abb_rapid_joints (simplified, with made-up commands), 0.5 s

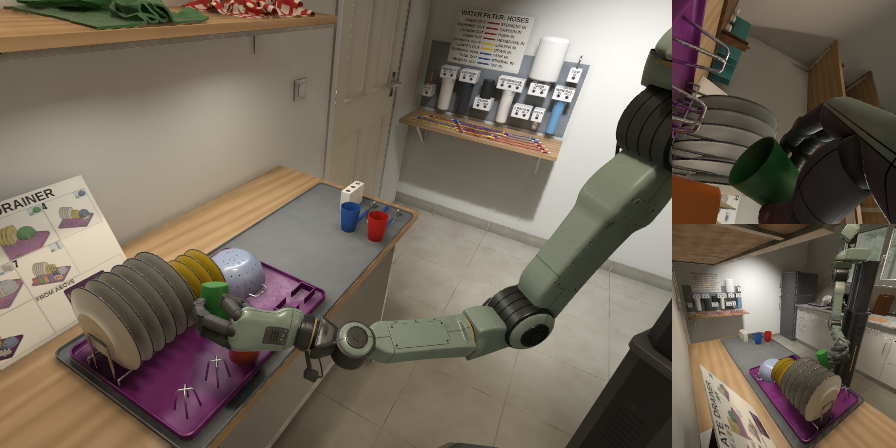R joints -77 14 79 69 21 -143, 351 668 168, 92 38 -4, -35 87 35, 50, tips 20 20 148, 31 91 150, 8 89 150, -14 51 68. Torso joints 696. Base. Camera -251 768 726, 75 -42 -52, -44 -90 9
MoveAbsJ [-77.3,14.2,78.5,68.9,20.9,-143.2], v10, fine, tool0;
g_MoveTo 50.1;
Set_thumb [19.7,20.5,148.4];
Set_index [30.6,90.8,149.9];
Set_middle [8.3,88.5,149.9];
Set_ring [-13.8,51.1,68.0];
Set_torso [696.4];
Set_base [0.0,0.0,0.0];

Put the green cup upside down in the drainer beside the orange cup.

MoveAbsJ [-77.6,14.3,75.0,73.3,10.3,-165.2], v150, fine, tool0;
g_MoveTo 35.5;
Set_thumb [20.4,32.5,146.7];
Set_index [29.8,83.9,148.9];
Set_middle [8.1,82.2,148.1];
Set_ring [-13.7,51.1,67.9];
